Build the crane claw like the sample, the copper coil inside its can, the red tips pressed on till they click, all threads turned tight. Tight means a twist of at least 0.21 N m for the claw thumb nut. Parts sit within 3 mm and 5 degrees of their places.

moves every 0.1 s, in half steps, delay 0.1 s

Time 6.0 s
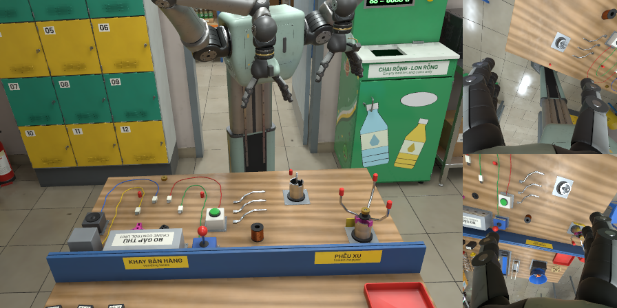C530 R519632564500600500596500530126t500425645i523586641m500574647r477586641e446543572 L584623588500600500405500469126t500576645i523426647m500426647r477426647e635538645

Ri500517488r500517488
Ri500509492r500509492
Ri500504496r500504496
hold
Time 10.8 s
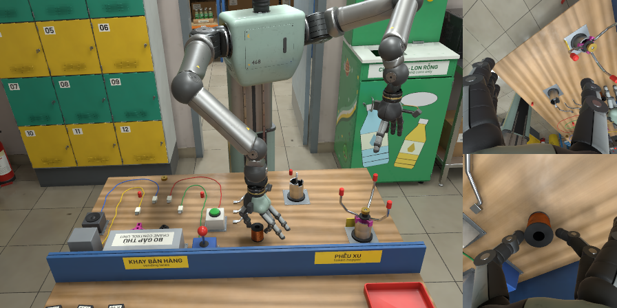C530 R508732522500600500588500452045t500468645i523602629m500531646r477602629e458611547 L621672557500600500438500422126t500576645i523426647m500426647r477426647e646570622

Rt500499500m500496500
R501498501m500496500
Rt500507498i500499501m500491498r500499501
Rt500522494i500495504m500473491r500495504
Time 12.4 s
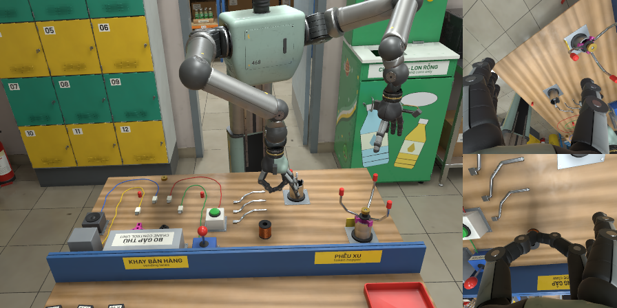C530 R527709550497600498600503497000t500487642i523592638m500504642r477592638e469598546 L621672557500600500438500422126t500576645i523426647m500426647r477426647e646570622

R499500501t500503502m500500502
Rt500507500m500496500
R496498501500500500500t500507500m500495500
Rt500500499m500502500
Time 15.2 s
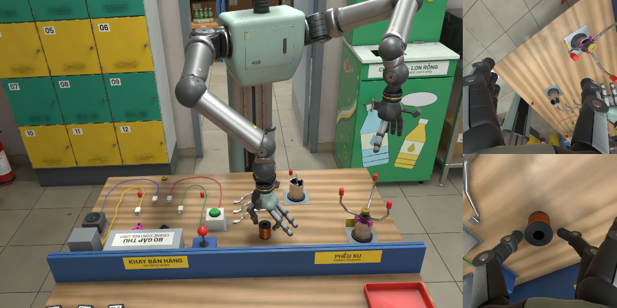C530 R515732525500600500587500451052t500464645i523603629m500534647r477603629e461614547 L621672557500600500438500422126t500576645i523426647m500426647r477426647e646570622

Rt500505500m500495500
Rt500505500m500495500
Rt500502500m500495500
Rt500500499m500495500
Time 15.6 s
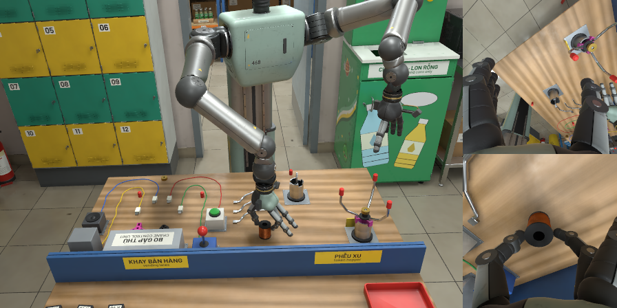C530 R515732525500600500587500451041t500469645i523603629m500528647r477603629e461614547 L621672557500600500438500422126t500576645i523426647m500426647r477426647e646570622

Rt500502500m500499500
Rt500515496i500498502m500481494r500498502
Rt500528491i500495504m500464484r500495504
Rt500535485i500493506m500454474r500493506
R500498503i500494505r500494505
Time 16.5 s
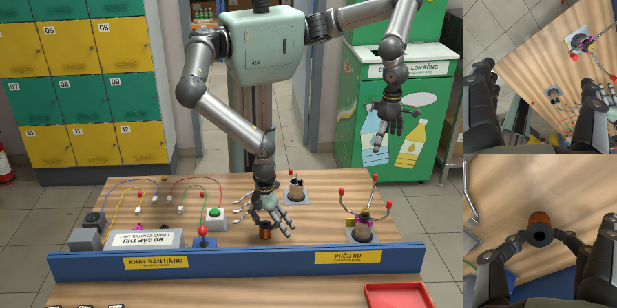C530 R515732525500600500587500451036t500472644i523591638m500526646r477591638e461615547 L621672557500600500438500422126t500576645i523426647m500426647r477426647e646570622

R500480503i500496502r500496502
R504458510500498500500i500495503r500495503
R510440523500492500500i500494503r500495503e494462497
R522438548496478498500i500495503r500495503e502456496
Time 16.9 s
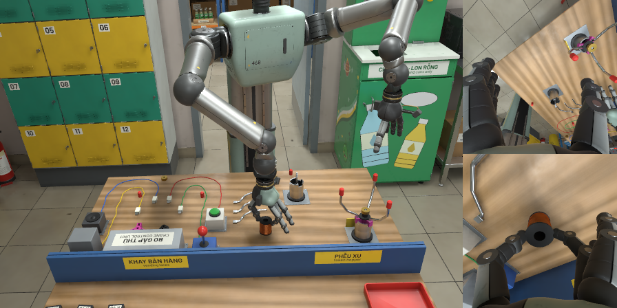C530 R517724527500600499589500454036t500472644i523585642m500526646r477586642e459609547 L621672557500600500438500422126t500576645i523426647m500426647r477426647e646570622

R534446569494464497500
R546448588496458498500i500496502
R553450596497460500500
R555448599499462501500
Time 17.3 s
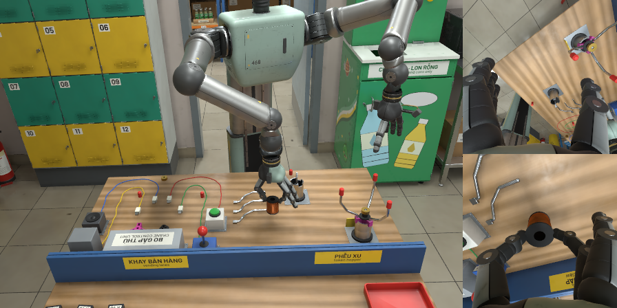C530 R526714545502600496598497481036t500472644i523581644m500526646r477583643e463602546 L621672557500600500438500422126t500576645i523426647m500426647r477426647e646570622

R557444597500462500500e564470501
R557440594501462501500i500498500r500499500e568460503
R554440591504464502500e569464507
R552440588504462502500e566468510
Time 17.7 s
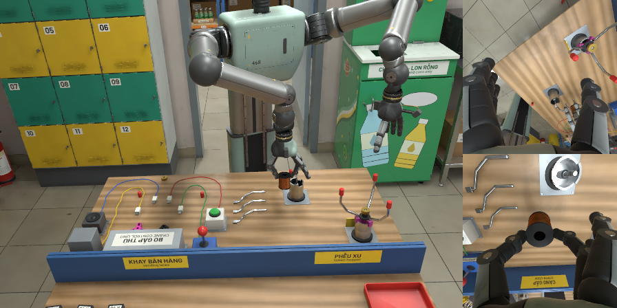C530 R539701565502600497600499510036t500472644i523578645m500526646r477582644e477595547 L621672557500600500438500422126t500576645i523426647m500426647r477426647e646570622

R548448578506460500500i500499500r500497501e562472514
R539474560506468500500e552488512
R527500541504480502500e539506507
R512514522e527514505
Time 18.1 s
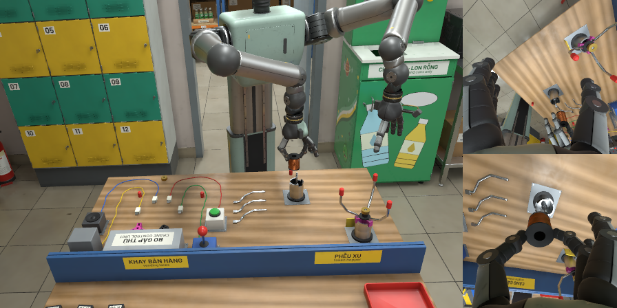C530 R548696579501600501594499533036t500472644i523577645m500526646r477579644e489592549 L622672557500600500438500422126t500576645i523426647m500426647r477426647e646570622

R501514507e510512502
R496508501501500499500e500506500
hold
hold
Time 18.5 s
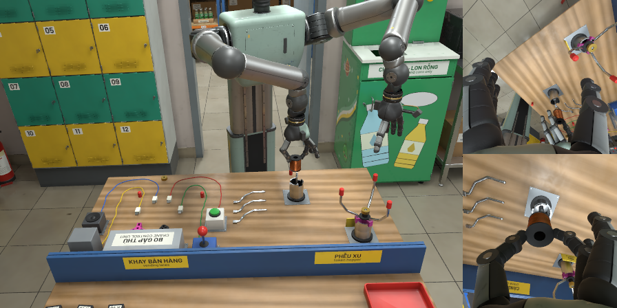C530 R548699579501600502594499534036t500472644i523577645m500526646r477579645e490593549 L621672557500600500438500422126t500576645i523426647m500426647r477426647e646570622

hold
hold
hold
hold
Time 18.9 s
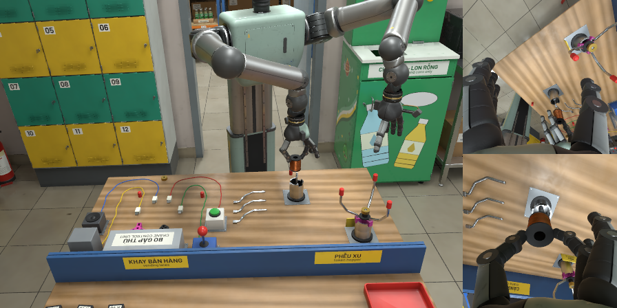C530 R548699580501600502594499534036t500472644i523577645m500526646r477579645e490593549 L622672557500600500438500422126t500576645i523426647m500426647r477426647e646570622

R496496501
hold
hold
hold
R500500503
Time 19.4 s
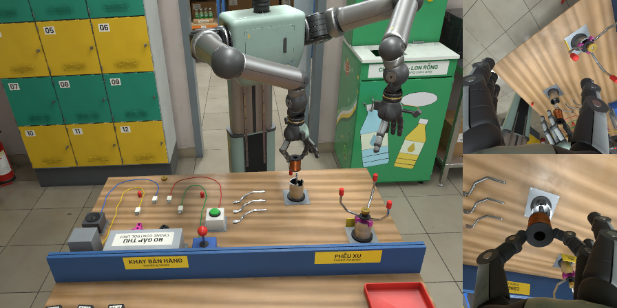C530 R548698579501600502594499534036t500472644i523577645m500526646r477579645e490593549 L621672557500600500438500422126t500576645i523426647m500426647r477426647e646570622

R501506501
R504514502497500500500
R504520502
R504528502
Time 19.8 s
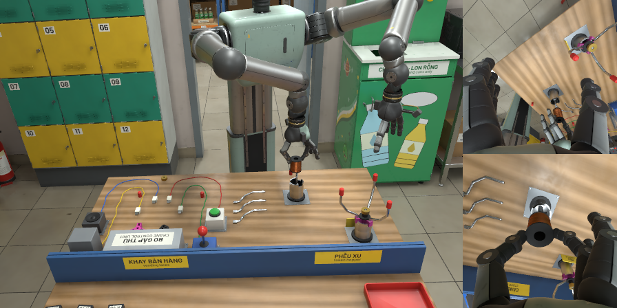C530 R549701580501600501594499534036t500472644i523577645m500526646r477579645e492596550 L621672557500600500438500422126t500576645i523426647m500426647r477426647e646570622

R501532501
R499530501
R497530500
R497522503
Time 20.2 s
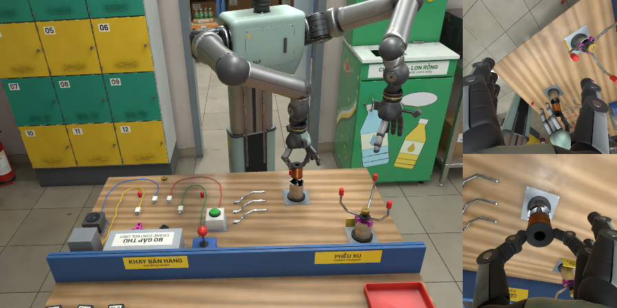C530 R550708579501600500594499534036t500472644i523577645m500526646r477579645e493600550 L622672557500600500438500422126t500576645i523426647m500426647r477426647e646570622

R497512503
R497504503
hold
hold
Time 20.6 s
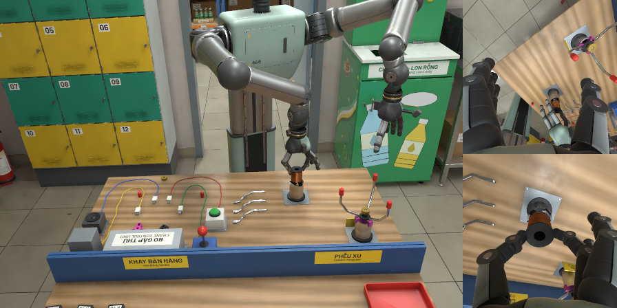C530 R550712579501600500594499534036t500472644i523577645m500526646r477579645e494603550 L621672557500600500438500422126t500576645i523426647m500426647r477426647e646570622

hold
R497498500
R497500500
R499504501
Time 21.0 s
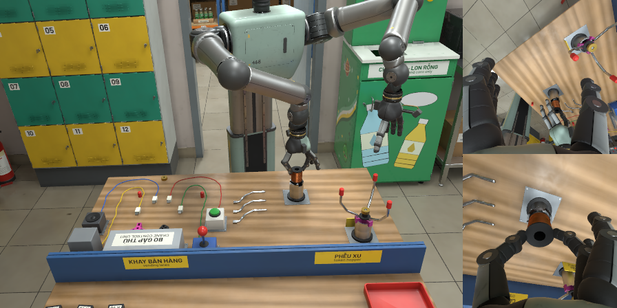C530 R550712579501600500594499534036t500472644i523577645m500526646r477579645e494603550 L621672557500600500438500422126t500576645i523426647m500426647r477426647e646570622

R499506501499500499500
R497508500
R496508501
R497506503
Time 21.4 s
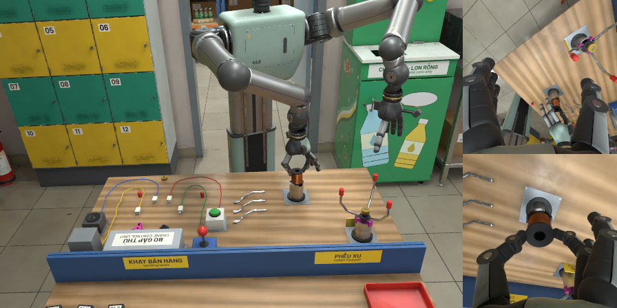C530 R550714579501600500594499534036t500472644i523577645m500526646r477579645e494605550 L621672557500600500438500422126t500576645i523426647m500426647r477426647e646570622

R499506501
R499508501
R497508503
R497506503
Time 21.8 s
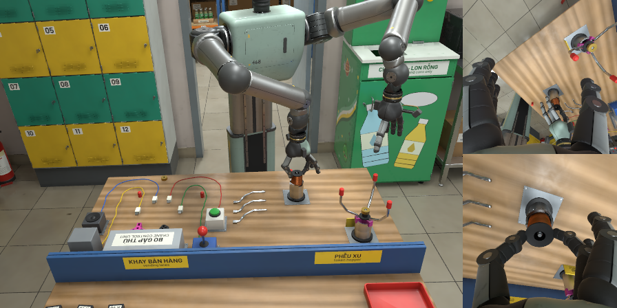C530 R550717579501600500594499534036t500472644i523577645m500526646r477579645e494607550 L621672557500600500438500422126t500576645i523426647m500426647r477426647e646570622

R497506500
R497508500
R497508503
R497508503e504504502
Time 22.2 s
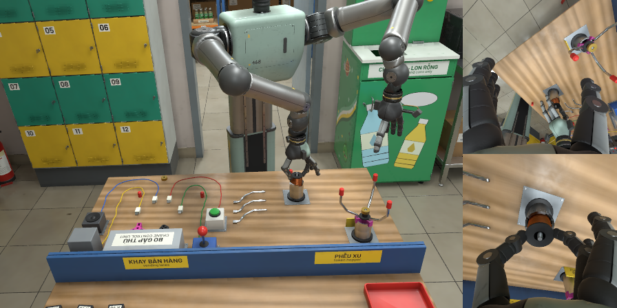C530 R550719579501600500594499534036t500472644i523577645m500526646r477579645e494608550 L621672557500600500438500422126t500576645i523426647m500426647r477426647e646570622

R499508501e504504502
R499506501e500504500
R497506503e500504500
R496506501e501508501
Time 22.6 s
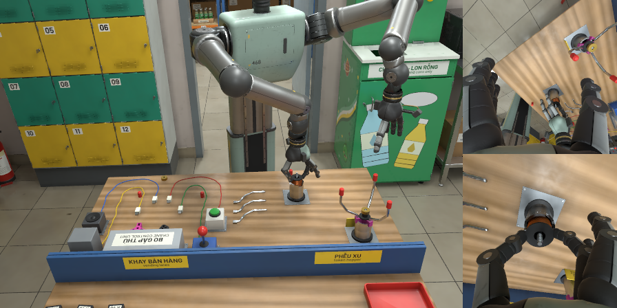C530 R550721579501600500594499534036t500472644i523577645m500526646r477579645e495609551 L621672557500600500438500422126t500576645i523426647m500426647r477426647e646570622

R497506500e501508501
R499504501e500502500
R499496501
hold
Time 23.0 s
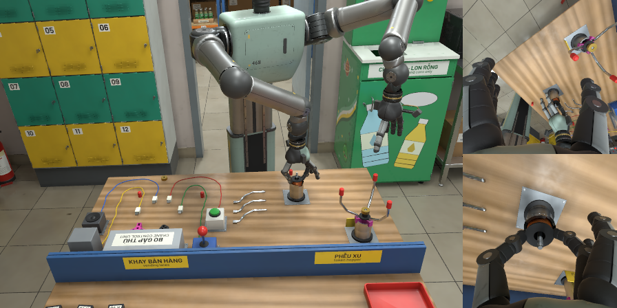C530 R550723579501600500594499534036t500472644i523577645m500526646r477579645e495610551 L621672557500600500438500422126t500576645i523426647m500426647r477426647e646570622

hold
hold
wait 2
Rt500531487m500454474r500499501
R496498501t500516495m500476491r500499500
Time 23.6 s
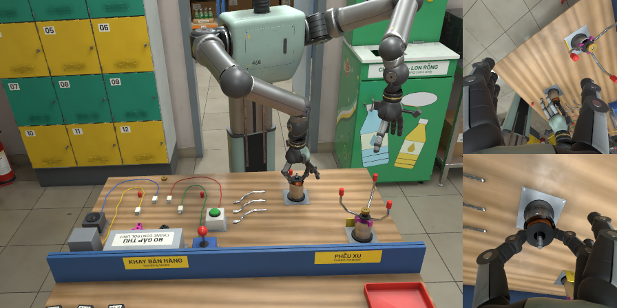C530 R550723579501600500594499534036t500472644i523577645m500526646r477579645e495610551 L621672557500600500438500422126t500576645i523426647m500426647r477426647e646570622

Rt500499500m500499500r500500499
R497496503m500501500r500501500
Rr500501500
Rt500500499
Rt500496500i500512494m500505500r500511494
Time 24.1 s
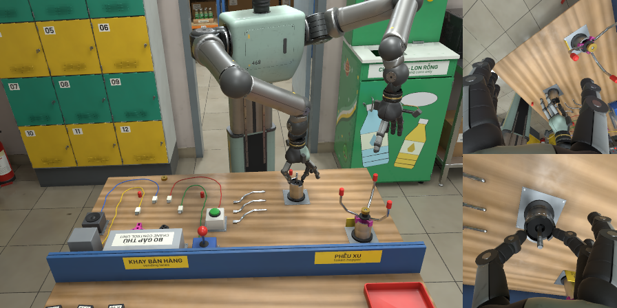C530 R550722579501600500594499534039t500470644i523577645m500527646r477579645e495610551 L621672557500600500438500422126t500576645i523426647m500426647r477426647e646570622

R497492500t500493500i500515492m500508500r500515491
R497482500t500494501i500519489r500516490
R497462500i500514491r500513491
R494446500501498499500i500510492r500510493
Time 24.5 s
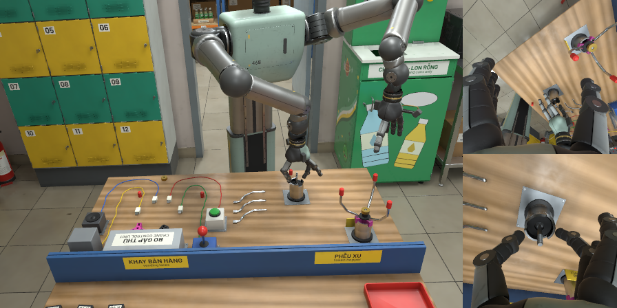C530 R550720579501600500594499534051t500465645i523594636m500533646r477594636e494607550 L621672557500600500438500422126t500576645i523426647m500426647r477426647e646570622

R482446495504484499500t500498500i500506495m500502500r500506495
R467452487507468496500
R444464475510452493500r500502498
R424480464509442492500
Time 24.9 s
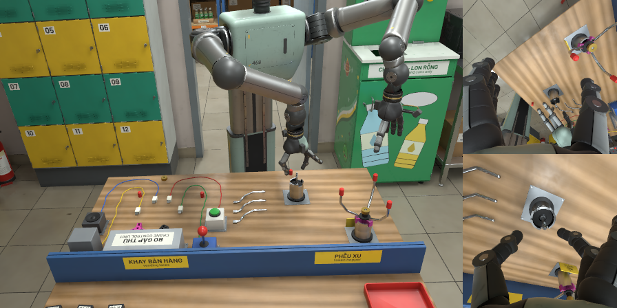C530 R545709577503600504587495550054t500463645i523602629m500535646r477600631e482599547 L622672557500600500438500422126t500576645i523426647m500426647r477426647e646570622

R407492461507444490500r500503497e391472491
R396496457506446492500e391472500
R390498457505450493500
R390498460503454492500e376498516
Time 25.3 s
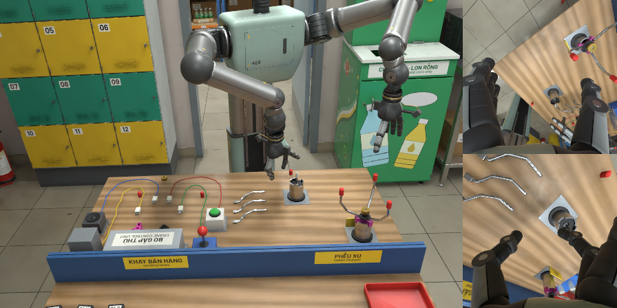C530 R524707568506599512558487580055t500463645i523602629m500535646r477600631e457593547 L621672557500600500438500422126t500576645i523426647m500426647r477426647e646570622

R388500461502456493500e372520526
R386502461500458494500e380524535
R387502463499462496500e391518541
R387502463497464494500e400514548
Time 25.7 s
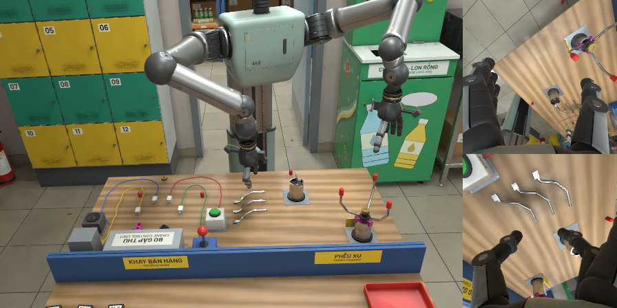C530 R500707559507598516529483594055t500463645i523602629m500535646r477600631e430597555 L621672557500600500438500422126t500576645i523426647m500426647r477426647e646570622

R390502466497464494500e407516553
R388500467496464496500e418516556
R387500468496464496500e427508556
R388500470496464496500e435514557
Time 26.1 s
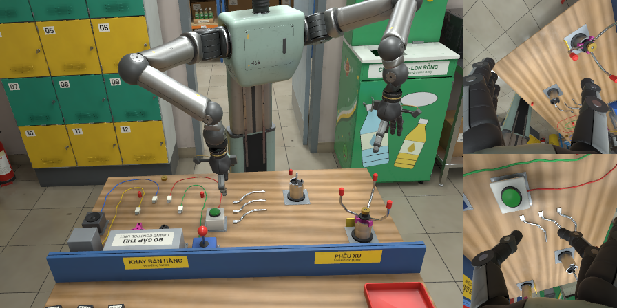C530 R475708551508598516502484599055t500463645i523602629m500535646r477600631e409599568 L621672557500600500438500422126t500576645i523426647m500426647r477426647e646570622

R388500470494464497500
R387500471496464498500
R385498473494462497500
R388496476493462498500
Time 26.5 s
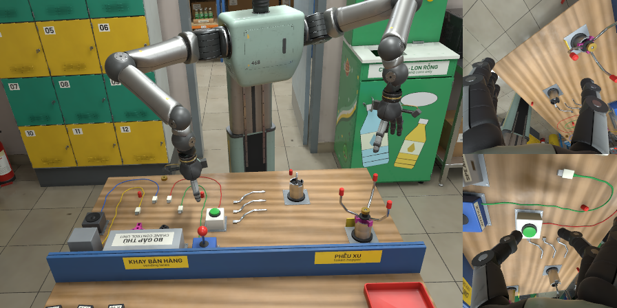C530 R450708544507599515474487596055t500463645i523602629m500535646r477600631e398602581 L621672557500600500438500422126t500576645i523426647m500426647r477426647e646570622

R386498477493462498500
R386498477493458498500
R386498477490454498500
R389500480487452501500
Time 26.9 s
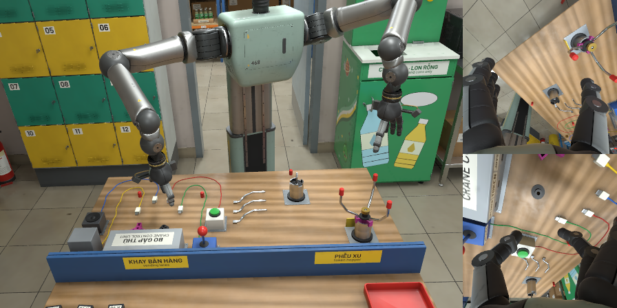C530 R424708539506599512446493584055t500463645i523602629m500535646r477600631e391603591 L621672557500600500438500422126t500576645i523426647m500426647r477426647e646570622

R399504484486448502500
R416510488487448504500
R442530493488456505500
R469554499490470504500
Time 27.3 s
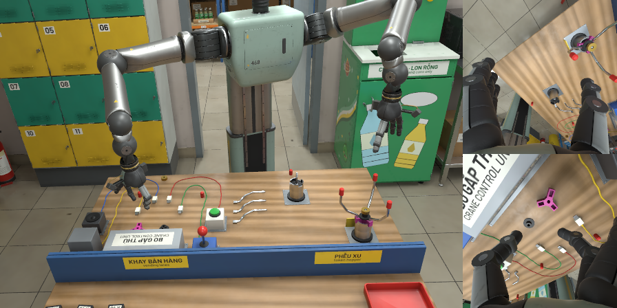C530 R403710535502600503419500559055t500463645i523602629m500535646r477600631e388605596 L621672557500600500438500422126t500576645i523426647m500426647r477426647e646570622

R489568502494484503500
R500574503
R504566502e520520468
R503556506
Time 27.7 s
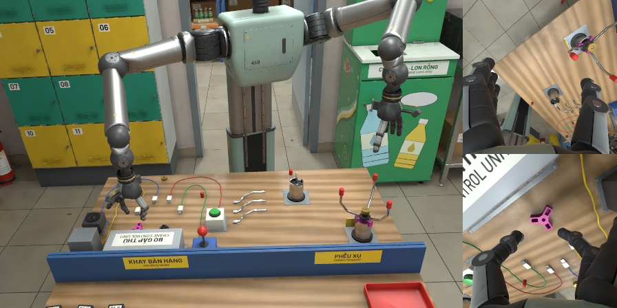C530 R400726534500600501413500550055t500463645i523602629m500536646r477600631e391608591 L621672557500600500438500422126t500576645i523426647m500426647r477426647e646570622

R503538506
R501520501
R503508503
hold
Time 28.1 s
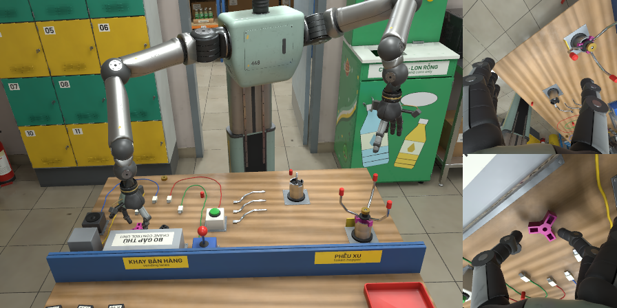C530 R400734534500600500413500550055t500463645i523602629m500536646r477600631e393610588 L621672557501600500438500422126t500576645i523426647m500426647r477426647e646570622

hold
hold
R500498503
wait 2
R504496504
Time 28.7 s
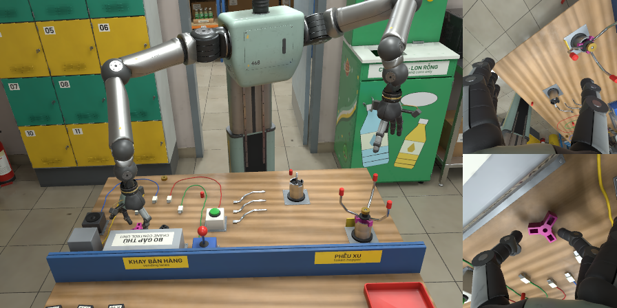C530 R400734535500600500413500550055t500463645i523602629m500536646r477600631e393610588 L621672557500600500438500422126t500576645i523426647m500426647r477426647e646571622

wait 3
Li500498499r500498499
Li500491496r500491496
Li500483491r500483491
Li500481489r500481489
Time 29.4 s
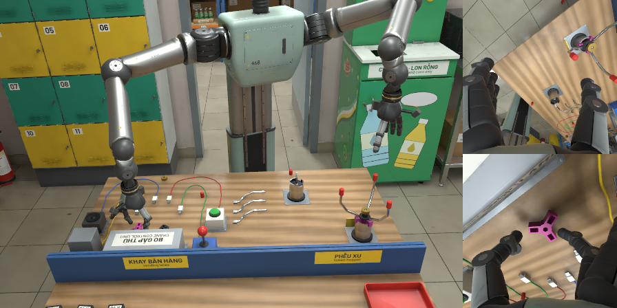C530 R401734535500600500413500550055t500463645i523602629m500536646r477600631e393610588 L621672557500600500438500422126t500576645i523421644m500426647r477421644e646571622

Li500481487r500481487
Li500486490r500486490
Li500492494r500492494
Li500496497r500496497
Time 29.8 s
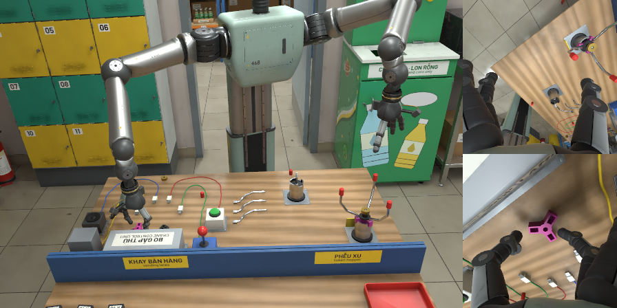C530 R401734535500600500413500550055t500463645i523602629m500536646r477600631e393610588 L621672557500600500438500422126t500576645i523401632m500426647r477401632e646571622

hold
R501502504 Lt500496500m500504500
R503508506 Lt500493500m500507500
R502516509 Lt500490500m500509500
R502524509500502500500 Lt500490500m500510500
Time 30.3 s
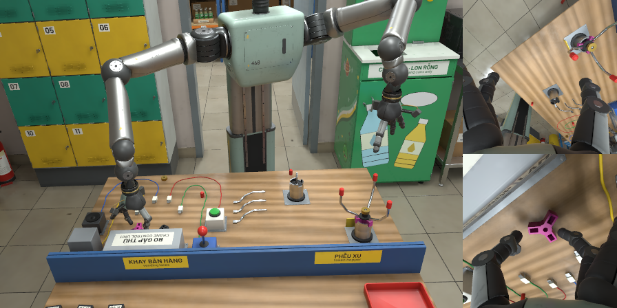C530 R401736535500600500413500550055t500463645i523602629m500536646r477600631e393610588 L621672557500600500438500422121t500571645i523397629m500432647r477397629e646571622

R501524507t500503500m500497501r500502498 Lt500491500m500510500
R501516504t500505500m500495501 Lt500492500m500511500
R501508501 Lt500494500m500511500
Rt500505500m500495500 Lt500494500m500511500
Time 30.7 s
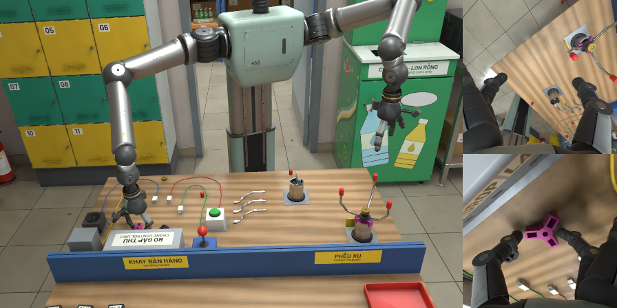C530 R401740536500600501414500551050t500465645i523602629m500533647r477600632e395612586 L621672557500600500438500422098t500560646i523397629m500444647r477397629e646571622

Rt500505500m500494500 Lt500494499m500511498
Rt500505500m500494500 Lt500493499m500511493
Rt500505500m500494500 Lt500492499m500511489
Rt500501500m500498500 Lt500491499m500511486
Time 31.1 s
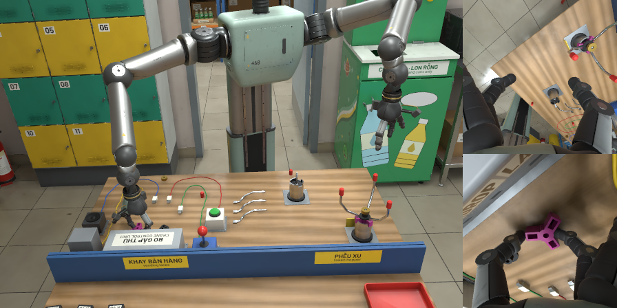C530 R401741536500600500414500551040t500470645i523602629m500527647r477600632e395612586 L621672557500600500438500422076t500553645i523397629m500459643r477397629e646571622

Rt500511497i500497502m500482494r500501499 Lt500491496m500510490
Rt500522492i500494505m500467485r500499501 Lt500491493m500510494
R501494504t500530487i500494505m500457477r500496504 Lt500491490m500510498
R501486504t500529488i500494505m500459479r500494505 Lt500490488m500511500
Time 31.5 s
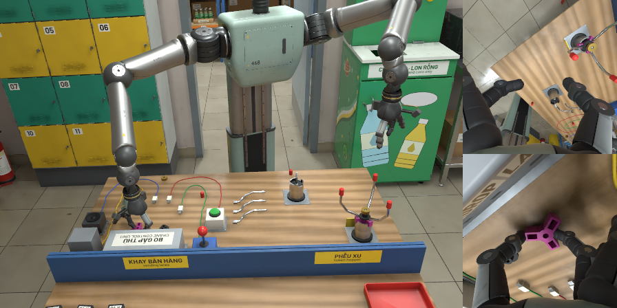C530 R401741536500600500414500551036t500471645i523599632m500525646r477598633e395612586 L621672557500600500438500422052t500542641i523397629m500472631r477397629e646571622

R501474501t500529488i500494505m500458478r500494505 Lt500490490m500510500
R501460501i500493505r500494505 Lt500491494m500505500
R501446501i500493504 Lt500493498m500504500
R500438503i500493504 Lt500494500
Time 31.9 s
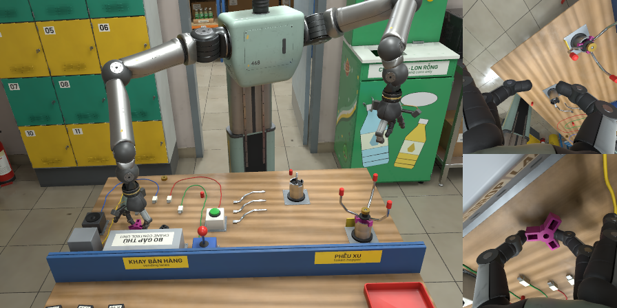C530 R401734536500600500414500551035t500472644i523591638m500525646r477591639e392609590 L621672557500600500438500422030t500530629i523397629m500482631r477397629e646570622

R500432503i500493504r500498501 Lt500494500
R501432501i500493504r500498501 Lt500493500
R501430501i500493504r500497502
R501426501r500496502 Lt500495500
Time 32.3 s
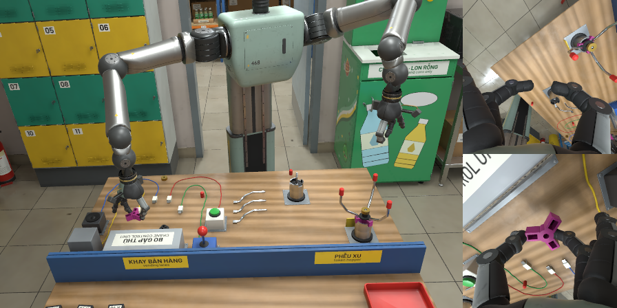C530 R401720536500600500414500551035t500472644i523583643m500525646r477587641e388606598 L621672557500600500438500422022t500523629i523397629m500484631r477397629e646571622

R517432504501494499500 Lt500496500
R545448508503486497500 Lt500500499m500501500
R574466513503476497500i500499500r500498501 Lt500498498i500502501m500506497r500502501
R597486520503464494500r500497501 Lt500499500i500501500m500500499r500501500
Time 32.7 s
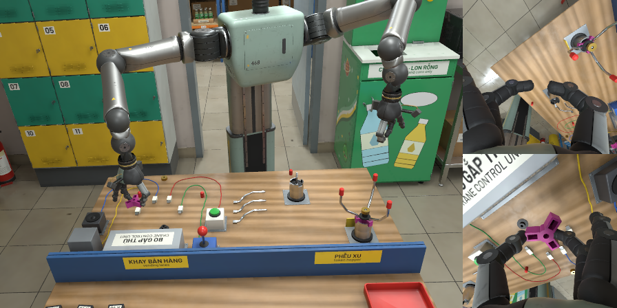C530 R405708537501600501411501546035t500472644i523579645m500525646r477584643e387605600 L621672557501600500438500422018t500520629i523397629m500484631r477397629e646571622

R614496523505460493500 Lt500498500m500501499
R616500526503462494500i500499500r500497501 Lt500498501i500498499m500497502r500498499
R618500530500464494500r500497501e522498453 Li500499500m500498501r500499500
R618498530500466494500e526494449
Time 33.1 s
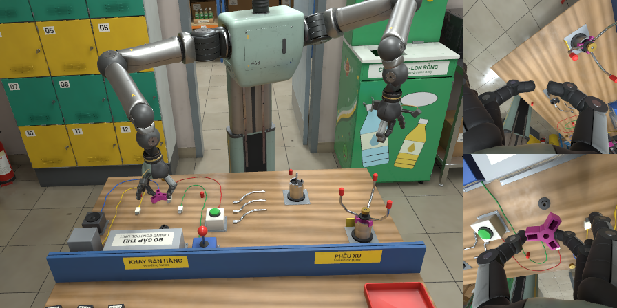C530 R432706542504600504401504516035t500472644i523578645m500525646r477580644e390605592 L621672557500600500438500422015t500518629i523397629m500485630r477397629e646570622

R619498532500468494500e535498441
R618498533500472497500e541502438
R617498536500472497500e550498430
R616496535499472496500
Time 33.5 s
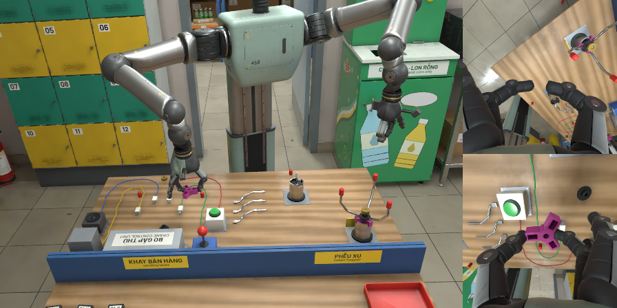C530 R458706548506600505400506492035t500472644i523577645m500525646r477578645e399604579 L621672557501600500438500422016t500518629i523398629m500484630r477398629e646570622

R616494535497470497500
R617494539499470499500
R616494540499472499500
R613492540497472497500
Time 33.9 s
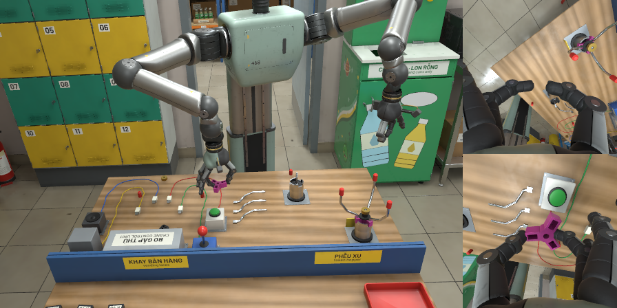C530 R483706556505600505405507470035t500472644i523577645m500525646r477578645e416605562 L621672557500600500438500422016t500518629i523398630m500484630r477398630e646570622

R613492540497470497500e607500436
R612492541499470499500
R614492544497468500500
R614492544497468500500
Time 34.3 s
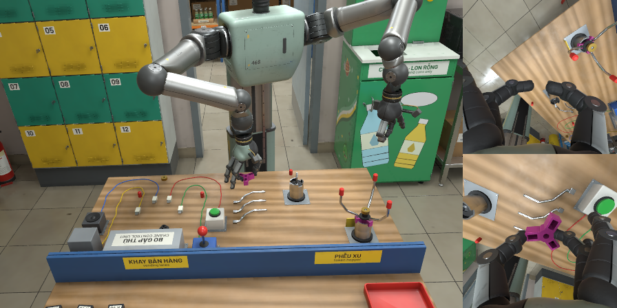C530 R509704564505600504414506449035t500472644i523577645m500525646r477578645e442606550 L621672557500600500438500422016t500518629i523398630m500484630r477398630e646570622

R611490544497466500500
R611490547496462501500e649482485
R606492547494460503500e650464498 Le496500496
R599494545494456503500e638472509
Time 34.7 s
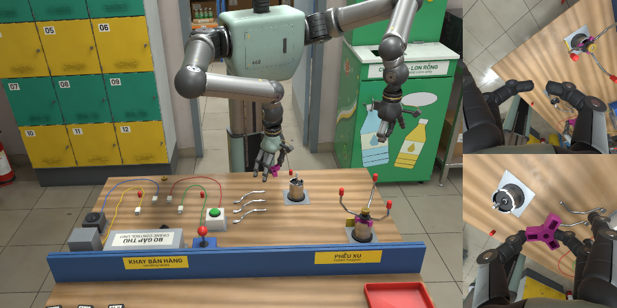C530 R534703573502600502431503427035t500472644i523577645m500525646r477578645e474603546 L621672557500600500438500422016t500518629i523398630m500484630r477398630e646570622

R583504540496464501500
R562520529497482500500
R536528518500494500500
R512522508
